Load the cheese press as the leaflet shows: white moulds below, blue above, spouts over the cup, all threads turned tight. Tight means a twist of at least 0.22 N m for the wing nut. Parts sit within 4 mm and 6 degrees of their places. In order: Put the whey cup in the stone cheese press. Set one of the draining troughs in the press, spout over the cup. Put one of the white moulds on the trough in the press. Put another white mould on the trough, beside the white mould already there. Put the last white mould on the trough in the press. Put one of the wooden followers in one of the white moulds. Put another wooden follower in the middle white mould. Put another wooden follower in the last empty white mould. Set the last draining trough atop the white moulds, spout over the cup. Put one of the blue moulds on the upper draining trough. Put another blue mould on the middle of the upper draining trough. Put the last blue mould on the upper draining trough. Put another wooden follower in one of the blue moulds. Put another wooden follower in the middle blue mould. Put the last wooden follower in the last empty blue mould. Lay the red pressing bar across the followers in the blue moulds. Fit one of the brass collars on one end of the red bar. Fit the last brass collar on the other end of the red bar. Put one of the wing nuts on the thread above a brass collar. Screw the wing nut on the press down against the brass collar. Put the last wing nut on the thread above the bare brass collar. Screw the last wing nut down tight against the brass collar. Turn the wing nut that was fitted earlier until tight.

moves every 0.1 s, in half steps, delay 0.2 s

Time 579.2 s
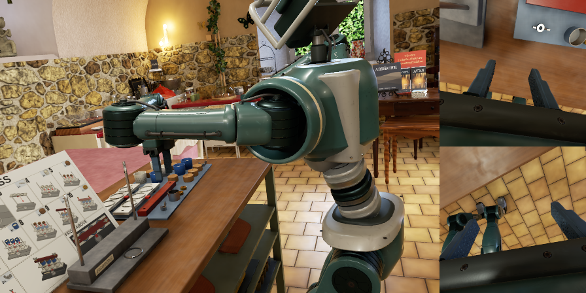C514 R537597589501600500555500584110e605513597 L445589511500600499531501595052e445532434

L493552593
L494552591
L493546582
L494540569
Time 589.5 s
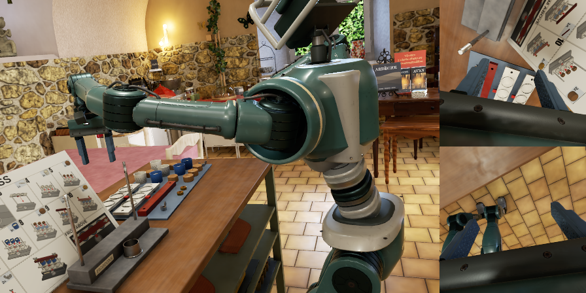C514 R537597589501600499555500584110e606513597 L403566495501600500400501508070e446524434

L497494512499488502500
L498498506500494500500
hold
L500500500
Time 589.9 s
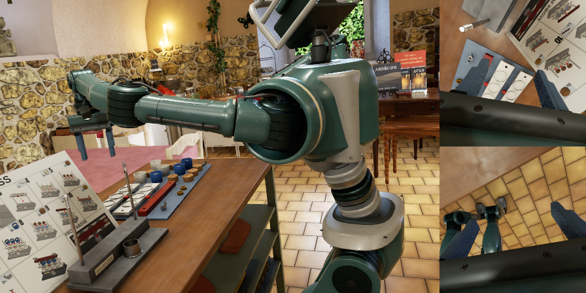C514 R537597589501600499555500584110e606513597 L402564498500600500400500495070e447523440

hold
B500499499
B501496490
B503491474
B505485456
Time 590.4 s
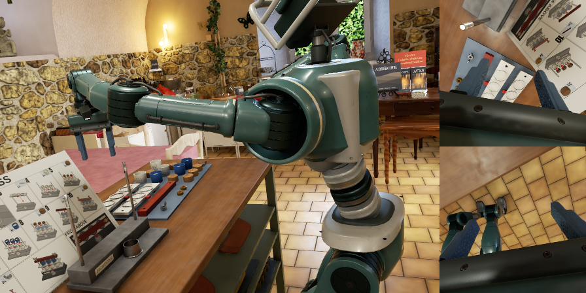C514 R537597589501600500555500584110e606513597 L402564499500600500400500495070e447523440

B507480442
B508477435
B507478436
B506481444
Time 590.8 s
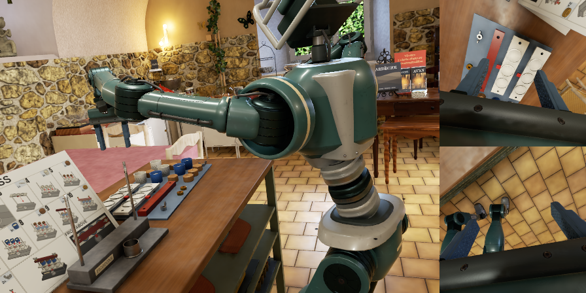C514 R555597599501600499566500576110e621513597 L409564527500600500400500509070e446523459

B504486458
B503492476
hold
hold
